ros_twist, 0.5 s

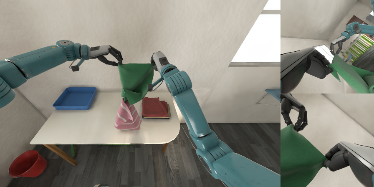R 587 -69 680, 78 12 -61, 59 16 79, 0, tips 14 46 122, 21 55 126, 4 54 124. L 588 109 685, 20 -65 -74, -7 74 -67, 1, tips 16 -42 123, 21 -57 126, 3 -57 125. Base. Head 0 42. Camera 95 0 928, 74 0 -67, 0 -100 0

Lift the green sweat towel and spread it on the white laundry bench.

right_twist: {linear: {x: 0.000, y: 0.000, z: 0.089}, angular: {x: 0.00, y: 0.00, z: 0.00}}
right_gripper: {position: 0.000}
right_thumb: {thumb_x: 0.000, thumb_y: 0.000, thumb_z: 0.000}
right_index: {index_x: 0.000, index_y: 0.000, index_z: 0.000}
right_middle: {middle_x: 0.000, middle_y: 0.000, middle_z: 0.000}
left_twist: {linear: {x: 0.000, y: 0.000, z: 0.090}, angular: {x: 0.00, y: 0.00, z: 0.00}}
left_gripper: {position: 0.000}
left_thumb: {thumb_x: 0.000, thumb_y: 0.000, thumb_z: 0.000}
left_index: {index_x: 0.000, index_y: 0.000, index_z: 0.000}
left_middle: {middle_x: 0.000, middle_y: 0.000, middle_z: 0.000}
cmd_vel: {linear: {x: 0.000, y: 0.000}, angular: {z: 0.000}}
head: {pan: 0.00, tilt: 0.00}
